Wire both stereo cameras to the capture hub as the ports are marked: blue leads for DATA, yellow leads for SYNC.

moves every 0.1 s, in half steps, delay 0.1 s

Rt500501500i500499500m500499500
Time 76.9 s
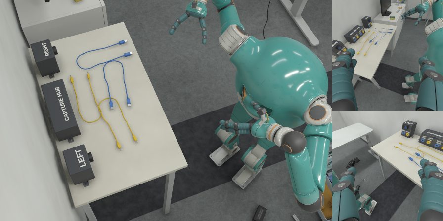C561 R533836526471548417406502534126t500425646i512574647m488574647e583869599 L574809417440547564575507565126t500575645i512426647m488426647e640844354

R500496500t500509500i500491500m500491500
R500490500t500512500i500488500m500488500
R500490500t500511500i500489500m500489500
Rt500508499i500490499m500490499
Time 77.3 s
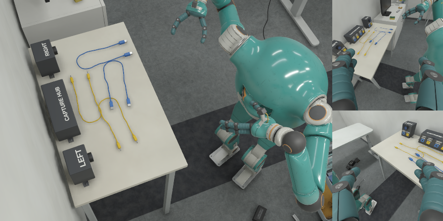C561 R533834527471548417406502534112t500435646i512564647m488564647e583868600 L574809417440547564575507565126t500575645i512426647m488426647e640844354

Rt500507500i500489500m500489500
Rt500506500i500489500m500489500
Rt500506500i500488500m500488500
Rt500507500i500489500m500489500
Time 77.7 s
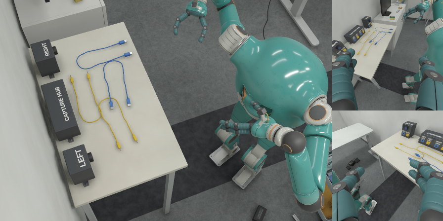C561 R533834527471548417406502534091t500443646i512551647m488551647e583868600 L574809417440547564575507565126t500575645i512426647m488426647e640844354

Rt500508500i500489500m500489500
Rt500508500i500488500m500488500
R498502500t500508500i500488500m500488500
R494504499498500496500t500509500i500488500m500488500
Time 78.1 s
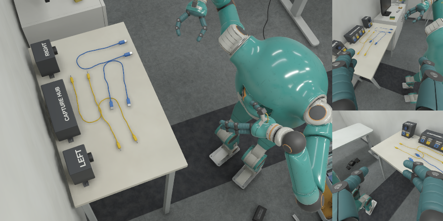C561 R533834527471548417406502534069t500452646i512538647m488538647e583868600 L574809417440547564575507565126t500575645i512426647m488426647e640844354

R490506499495500494500t500509500i500489500m500489500e487510495
R486506499493500495500t500510500i500495500m500495500e481516492
R482510498493500493500t500512500i500495500m500495500e481518492
R478514496493500489500t500512500e477518490
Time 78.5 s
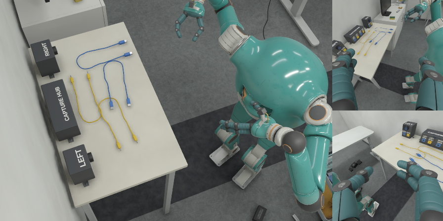C561 R531835526473546415406507534048t500463646i512527647m488527647e580870599 L574809417440547564575507565126t500575645i512426647m488426647e640844354

R473516495493500487500t500504499i500495499m500495499e471522489
R471518493493500487500t500515495i500486496m500486496e466526485
R469522489490500485500t500506499i500496499m500496499e466528481
R464524484490500481500t500515497i500492498m500492498e464528480
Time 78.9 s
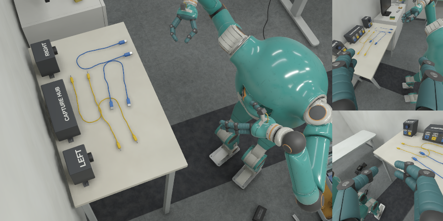C561 R525839525478543412407519532026t500476644i512519645m488519645e574875596 L574809417440547564575507565126t500575645i512426647m488426647e640844354

R460528480492500479500t500496502i500507502m500507502e455528476
R457532474492498479500t500495502e453530473
R458534466494498477500e451530469
R458536460496496476500e446530465
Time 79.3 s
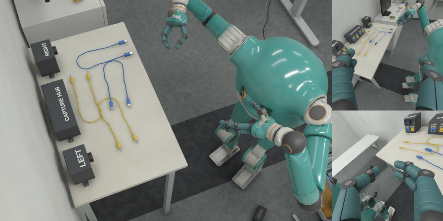C561 R516846519487540409412536529029t500476645i512522646m488522646e565882591 L574809417440547564575507565126t500575645i512426647m488426647e640844354

R457540452498496476500i500502500m500502500e446528461
R456542444499496474500e443526456
R459542438501494474500e441522452
R463542429505492473500e439520450
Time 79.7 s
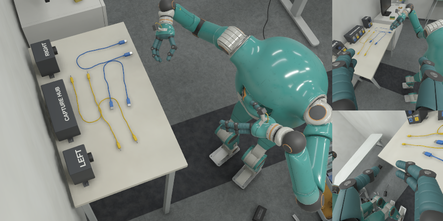C561 R507854508498540408419554525033t500474646i512525647m488525647e553888582 L574809417440547564575507565126t500575645i512426647m488426647e640844354

R466544423508492475500e436516446
R471544416512494477500e438512442
R475542412516494476500e438506440
R478542408520492478500e437500436
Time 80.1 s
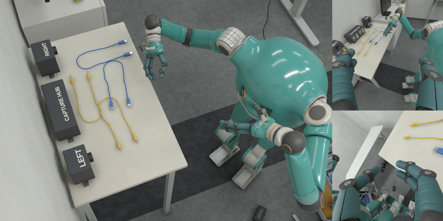C561 R500864490513545412430567524034t500474646i512525647m488525647e539892569 L574809417440547564575507565126t500575645i512426647m488426647e639844354

R485544409522494482500e441496436
R489542409525496485500e443490435
R493540410529496489500e443484433
R493538412531498493500e445478431
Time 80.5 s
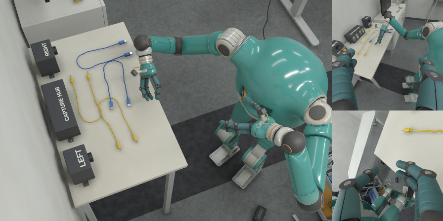C561 R498874469525558422438571533034t500474646i512525647m488525647e525891555 L574809417440547564575507565126t500575645i512426647m488426647e640844354

R494538418534500495500e449474433
R494536424534502499500e453468436
R493534432535504504500e455464438
R490532441535506508500e460460442
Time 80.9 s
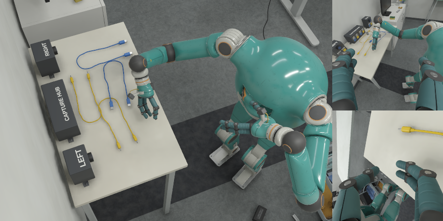C561 R497883452526575440439561550034t500474646i512525647m488525647e514885539 L574809417440547564575507565126t500575645i512426647m488426647e640844354

R485528447535510510500e462456442
R479524456536512514500e466452445
R474522464534514519500e471452449
R469514473532516521500e475450454
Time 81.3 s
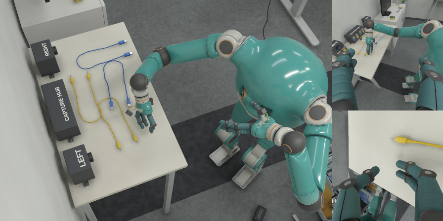C561 R493889441515591462439539569034t500474646i512525647m488525647e505875526 L574809417440547564575507565126t500575645i512426647m488426647e640844354

R466508481531518523500e478450458
R461504488529518525500e480450462
R457502494527520527500e482452466
R458496500525520528500e487452469
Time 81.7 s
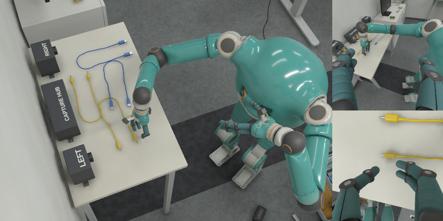C561 R484891438493598484445510583034t500474646i512525647m488525647e500864516 L574809417440547564575507565126t500575645i512426647m488426647e640844354

R460494504523520526500e489456473
R459492508521520526500e492458477
R459490512519518526500e494462481
R459484514517518526500e496462482
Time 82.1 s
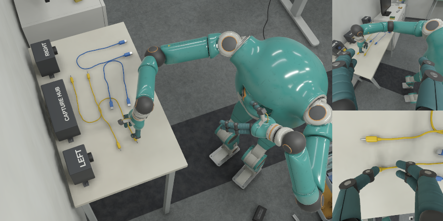C561 R474890439472596503459485590034t500474646i512525647m488525647e498854510 L574809417440547564575507565126t500575645i512426647m488426647e640844354

R463484516517518524500e496466484
R463482516514516523500e497468486
R465480516510514523500e497472490
R467478515508514521500e499474492
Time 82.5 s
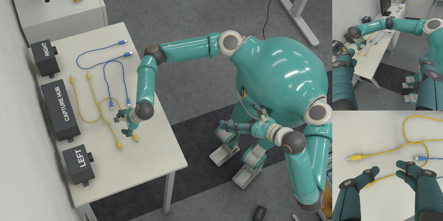C561 R465886443456588518475468591034t500474646i512525647m488525647e497846507 L574809417440547565575507565126t500575645i512426647m488426647e640844354

R473480515508512519500e499476492
R475482513508510517500e499478494
R479484512505508514500e500484496
R483484510505506512500e500486496
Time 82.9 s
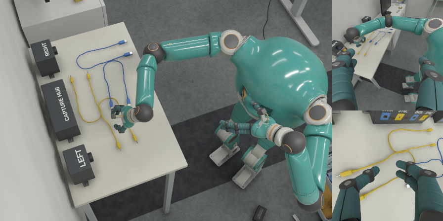C561 R459881446446580528488461591034t500474646i512525647m488525647e497841505 L574809417440547564575507565126t500575645i512426647m488426647e640844354

R489488509503506510500e500490496
R492492505503504506500e500494498
R494494503500502504500e500494498
hold
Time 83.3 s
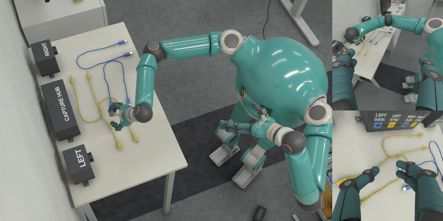C561 R456879448442576531494458590034t500474646i512525647m488525647e497838504 L574809417440547564575507565126t500575645i512426647m488426647e640844354

hold
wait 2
B501500499
B507496491
B518488475
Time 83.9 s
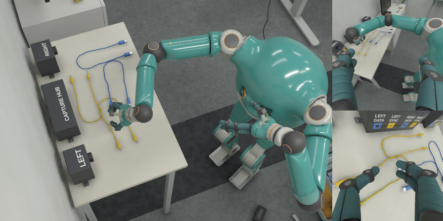C561 R456879448442575531495458591034t500474646i512525647m488525647e497838505 L574809417440547565576507565126t500575645i512426647m488426647e639844354

B530479458
B539472445
B545468438
B546467436
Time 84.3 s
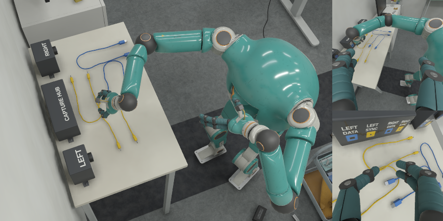C561 R439879466446575538505458591034t500474646i512525647m488525647e485838518 L552809422448547571582507556126t500575645i512426647m488426647e610844352

B544469438
B539473445
B530479457
B518487473
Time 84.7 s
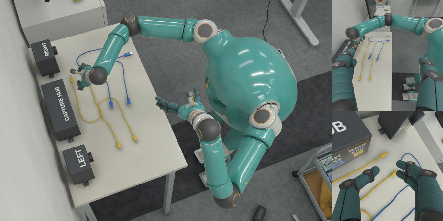C561 R413879501454575547522458588034t500474646i512525647m488525647e470838543 L517809436462547580592507539126t500575645i512426647m488426647e561844356

B507495490
hold
hold
hold
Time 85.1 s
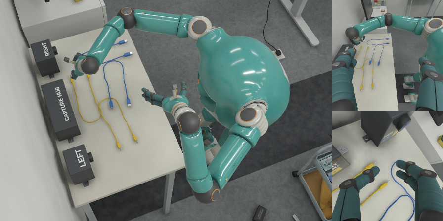C561 R409879510457575549526458587034t500474646i512525647m488525647e467838550 L509809441466547581593507535126t500575645i512426647m488426647e548844359

hold
hold
hold
R500502498
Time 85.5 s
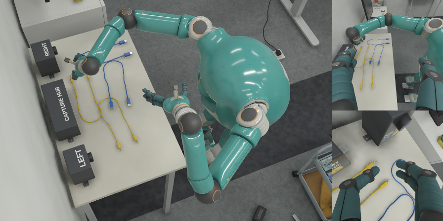C561 R409879510456575549526458587034t500474646i512525647m488525647e467838549 L509809441466547581593507535126t500575645i512426647m488426647e549844359

R491518495500506500500e496500484
R485534489500512500500e495498470
R480542482500514500500e493498454
R478546482500516500500e495506448
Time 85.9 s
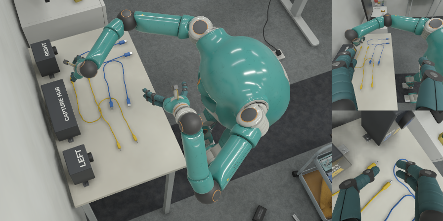C561 R407883509459575551530458586034t500474646i512525647m488525647e466838546 L509809441466547581593507535126t500575645i512426647m488426647e549844359

R480548484500516500500e497518450
R483544488500512500500
R489536493500506500500
R498528498
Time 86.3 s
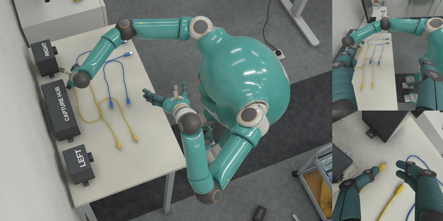C561 R403893505465575556539458582034t500474646i512525647m488525647e465841535 L509809441466547581593507535126t500575645i512426647m488426647e549844359

R504522502
R510516503
R523508508
R534504515
